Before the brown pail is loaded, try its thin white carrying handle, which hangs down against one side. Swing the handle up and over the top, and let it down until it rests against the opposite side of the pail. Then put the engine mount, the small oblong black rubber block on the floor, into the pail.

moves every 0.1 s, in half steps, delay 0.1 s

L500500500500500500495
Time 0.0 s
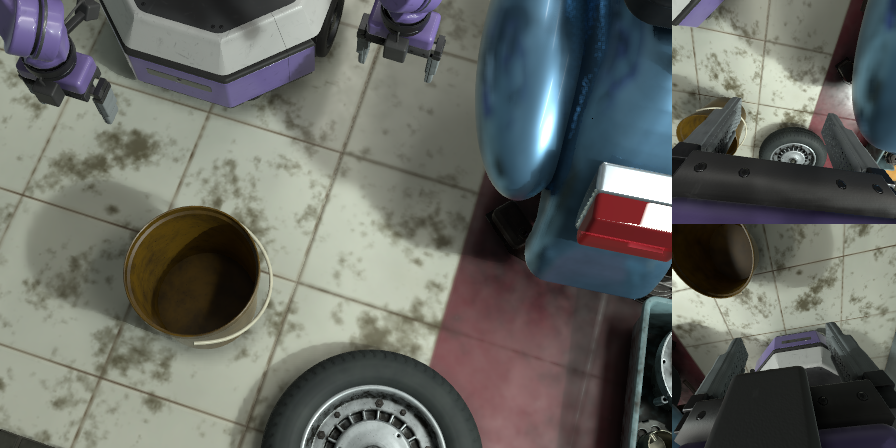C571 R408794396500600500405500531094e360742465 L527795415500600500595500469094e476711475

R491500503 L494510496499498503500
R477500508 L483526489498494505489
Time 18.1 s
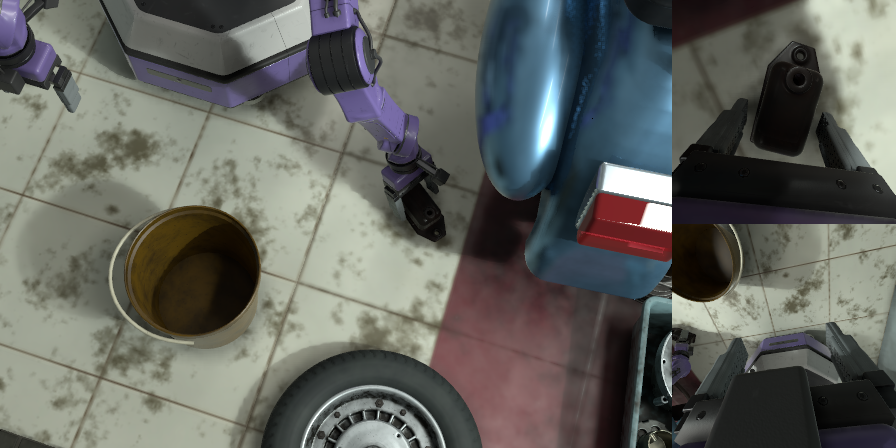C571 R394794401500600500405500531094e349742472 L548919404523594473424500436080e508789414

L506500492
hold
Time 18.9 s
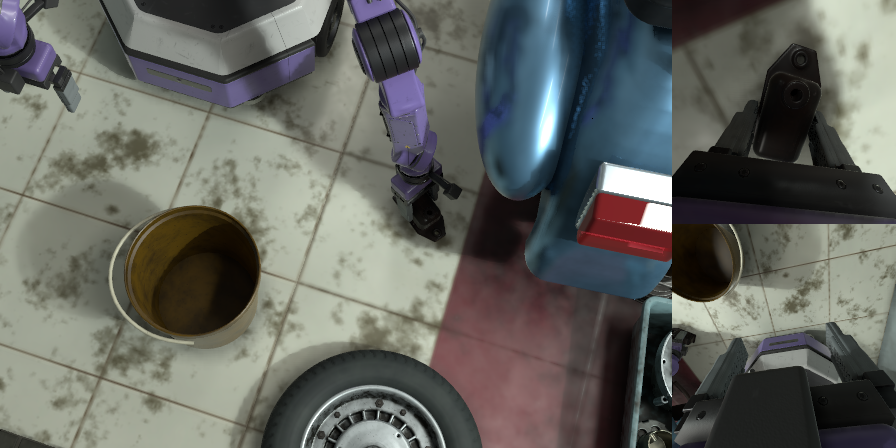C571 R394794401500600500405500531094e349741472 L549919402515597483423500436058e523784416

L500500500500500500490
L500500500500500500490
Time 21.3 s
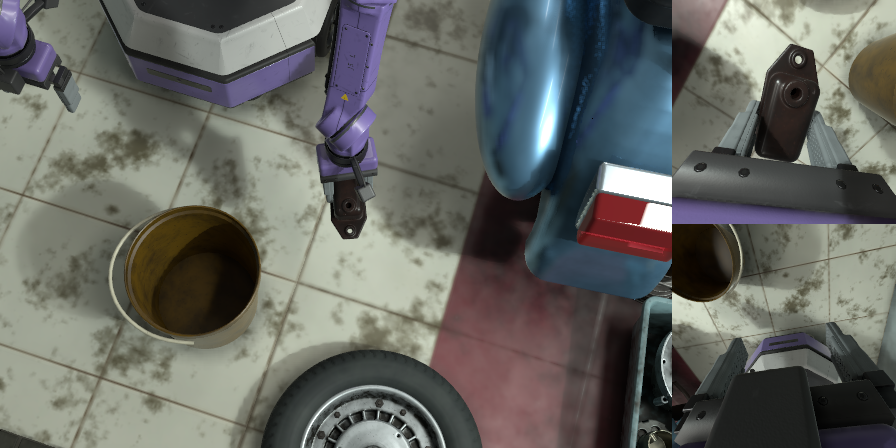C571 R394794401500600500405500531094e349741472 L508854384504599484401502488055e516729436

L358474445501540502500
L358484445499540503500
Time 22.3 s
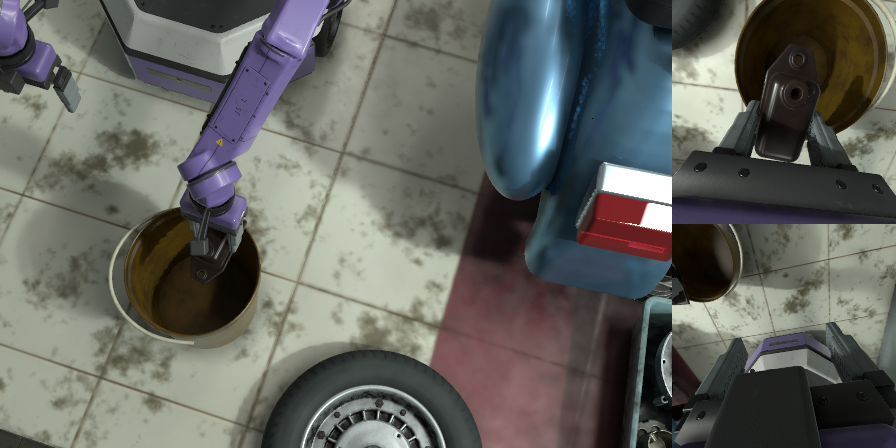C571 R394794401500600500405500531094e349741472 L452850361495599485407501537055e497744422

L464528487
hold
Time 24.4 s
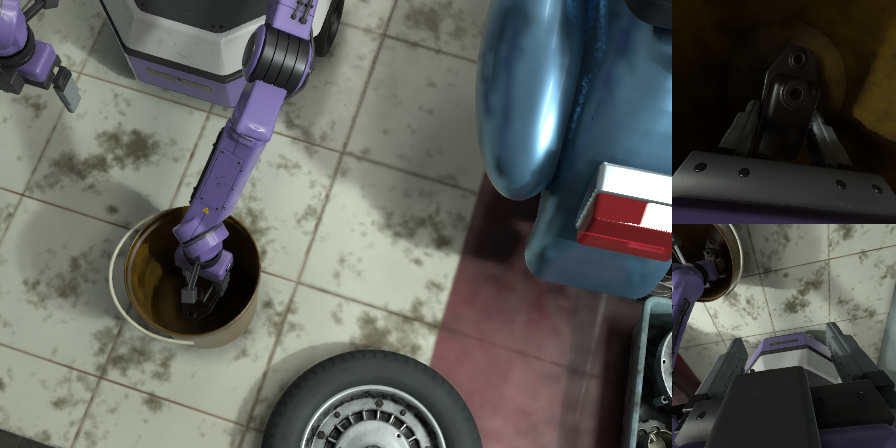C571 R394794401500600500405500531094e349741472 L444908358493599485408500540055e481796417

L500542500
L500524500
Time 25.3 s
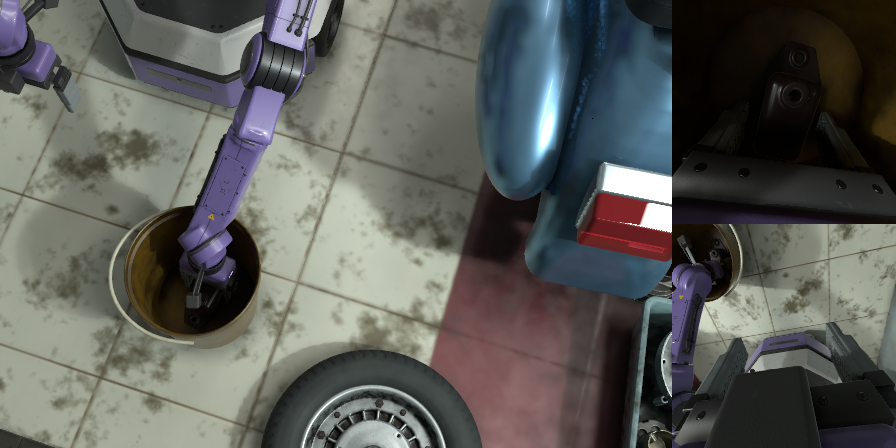C571 R394794401500600500405500531094e349741472 L444918358493598484408500540078e479809422

L500456500
L499420498
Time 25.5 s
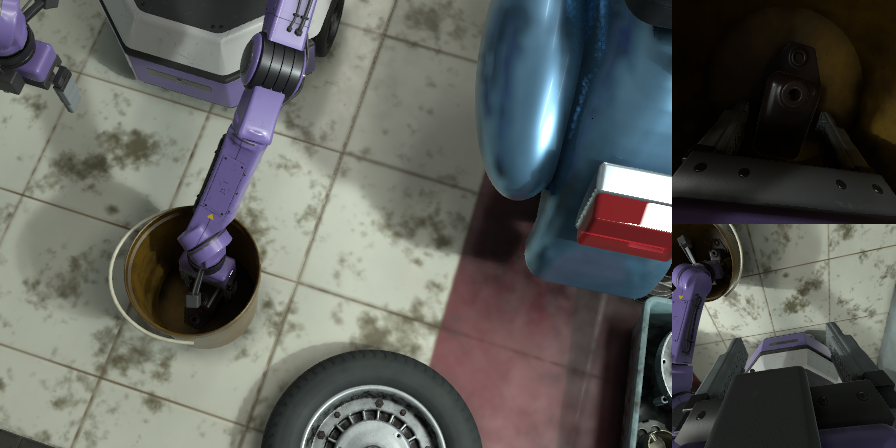C571 R394794401500600500405500531094e349741472 L444917358493598484408500540078e479808421

L500392500
L503372501502500499500
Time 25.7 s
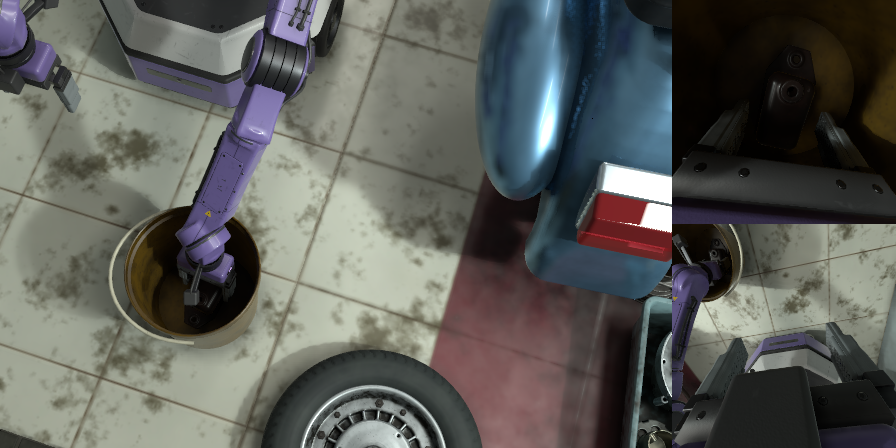C571 R394794401500600500405500531094e349741472 L443910358493598483408500540078e480801418

L501360502
L501356502
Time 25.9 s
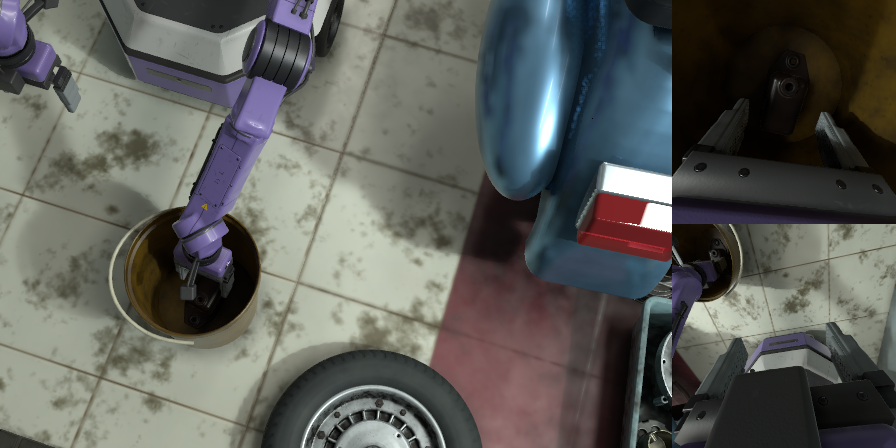C571 R394794401500600500405500531094e349741472 L444900357493598483408500540078e482789415

L501354502
L501352502
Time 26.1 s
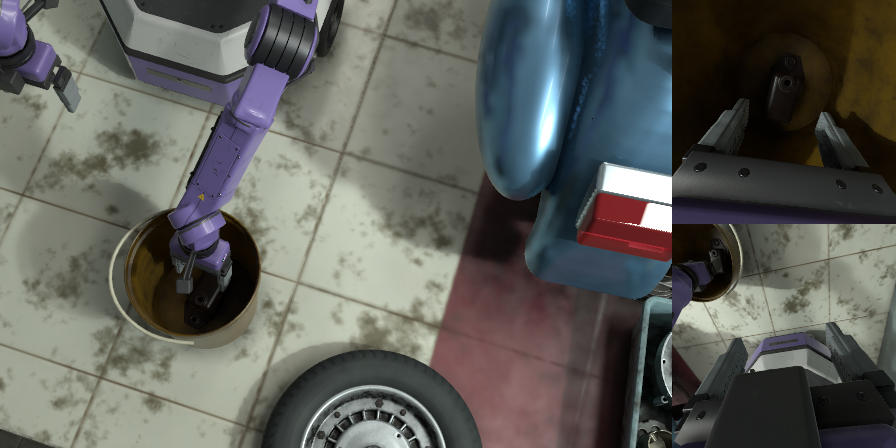C571 R394794401500600500405500531094e349741472 L443888358493598483408500540078e484778414

L501354502
L498358501e522398522
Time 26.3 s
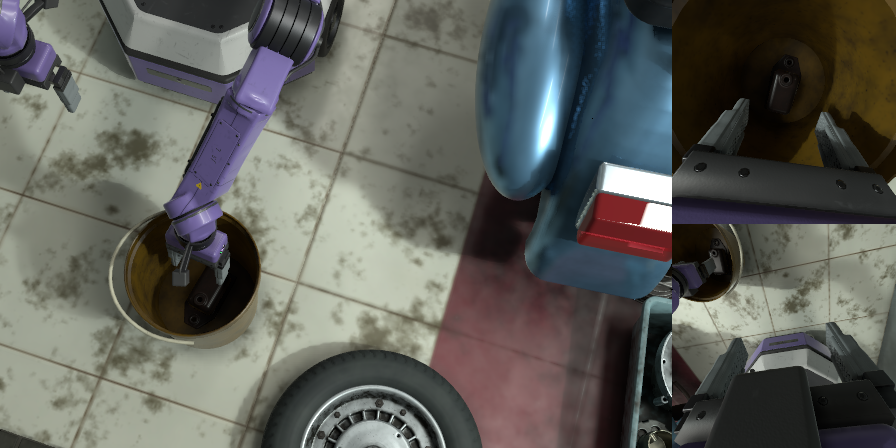C571 R394794401500600500405500531094e349741472 L444877358493598484408500540078e486768415

L500366500
L500388500
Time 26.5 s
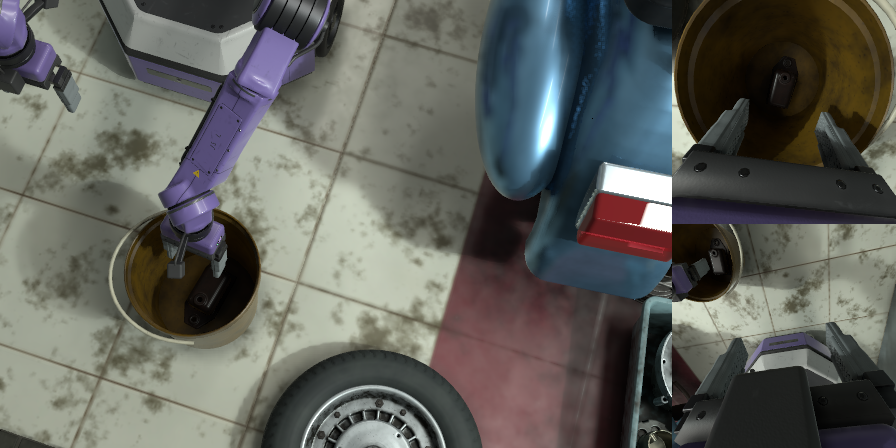C571 R394794401500600500405500531094e349741472 L444865358493598484408500540078e488759416

L500416500
L500450500
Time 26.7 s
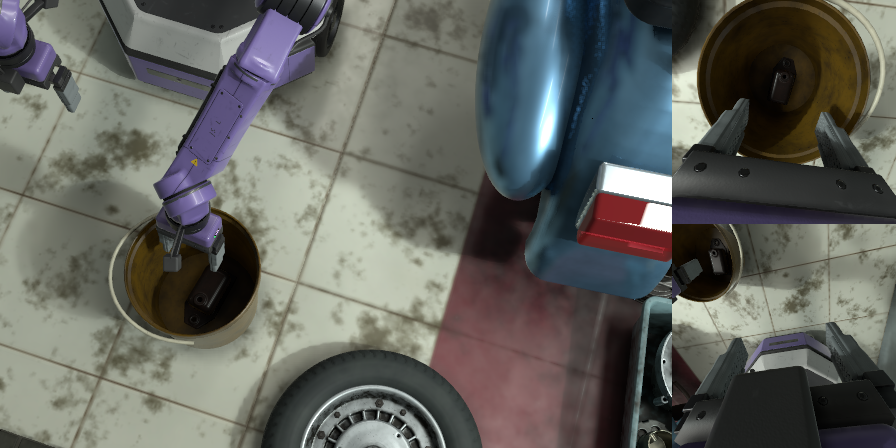C571 R394794401500600500405500531094e349741472 L444856358493598484408500540078e490753418

hold
L500490500
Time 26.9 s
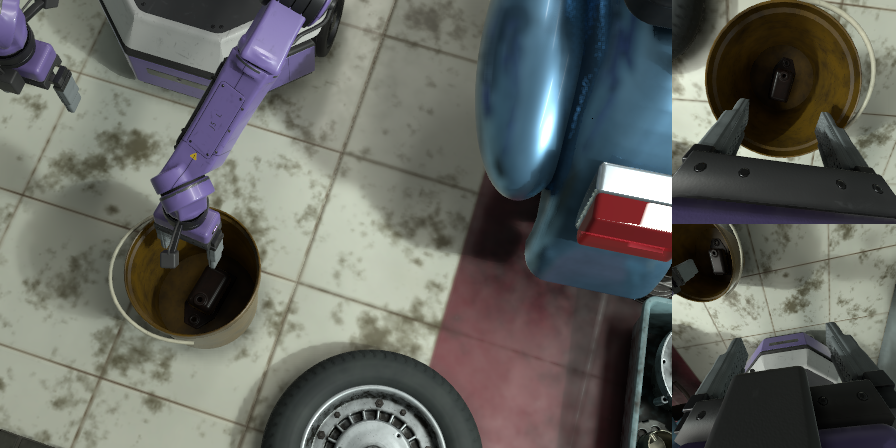C571 R394794401500600500405500531094e349741472 L444852358493598484408500540078e491750419

hold
hold
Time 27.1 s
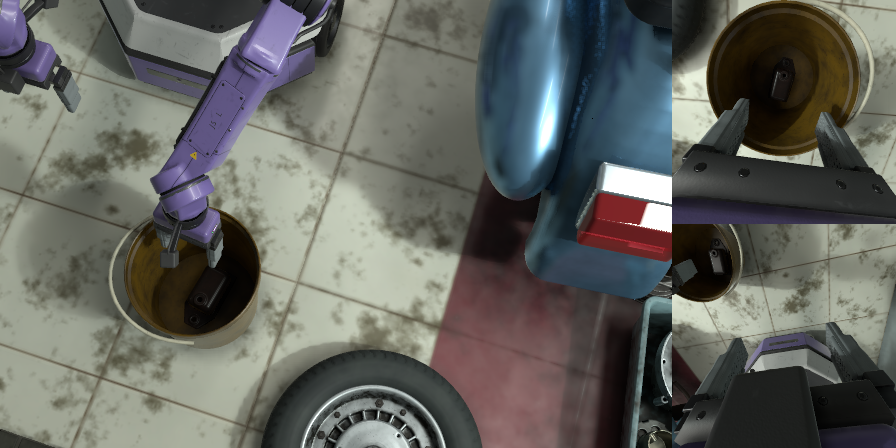C571 R394794401500600500405500531094e349741472 L444852358493599484408500540078e491749420

hold
hold
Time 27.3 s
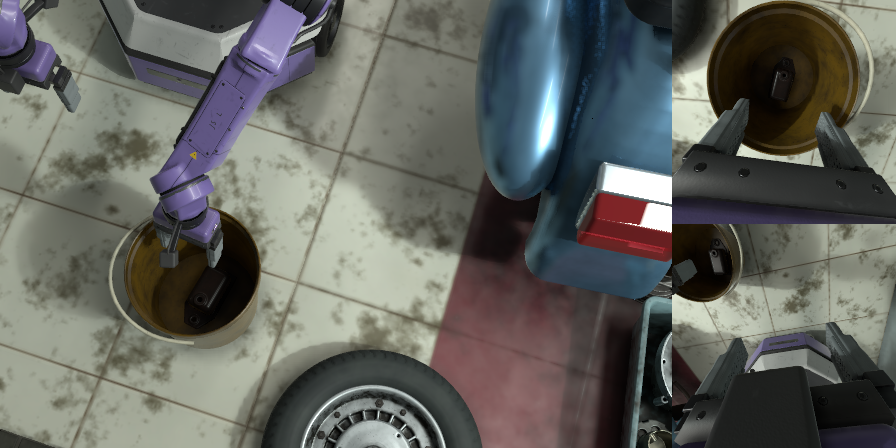C571 R394794401500600500405500531094e349741472 L444851358493599484408500540078e491749420

hold
hold
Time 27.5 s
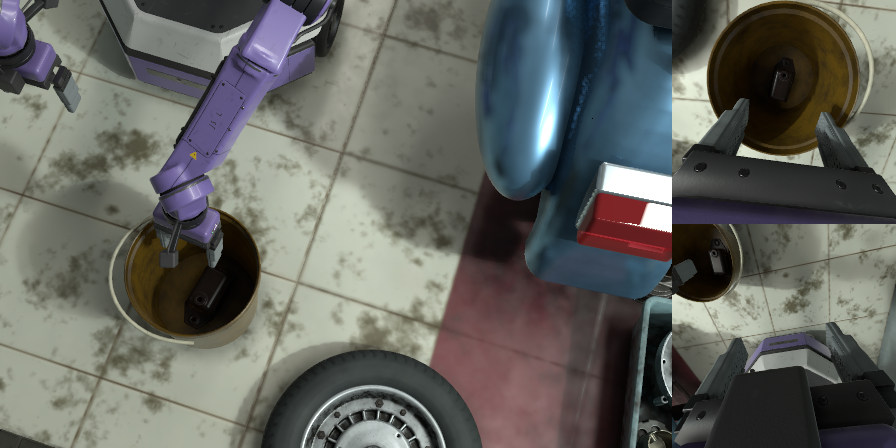C571 R394794401500600500405500531094e349741472 L444851358493599484408500540078e491749420

hold
hold
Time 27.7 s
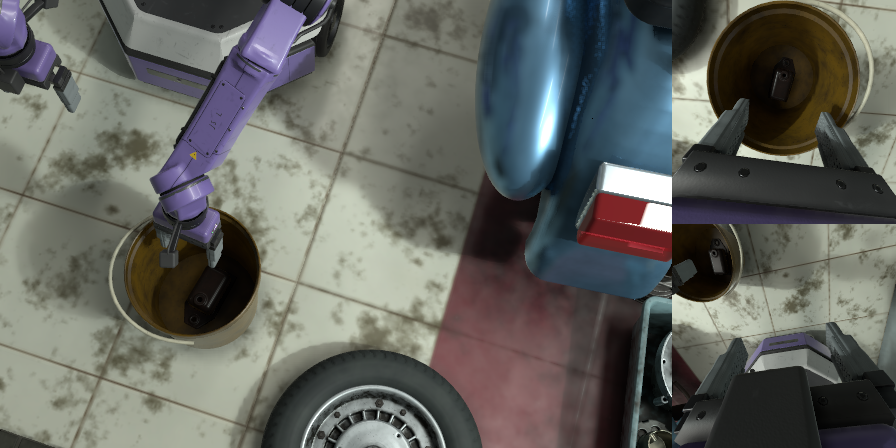C571 R394794401500600500405500531094e349741472 L444851358493599484408500540078e491749420

hold
hold
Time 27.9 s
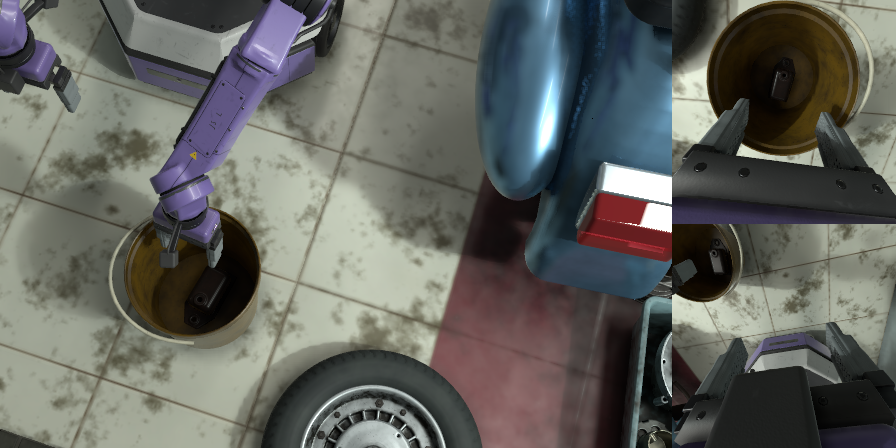C571 R394794401500600500405500531094e349741472 L444851358493599484408500540078e491749420

done
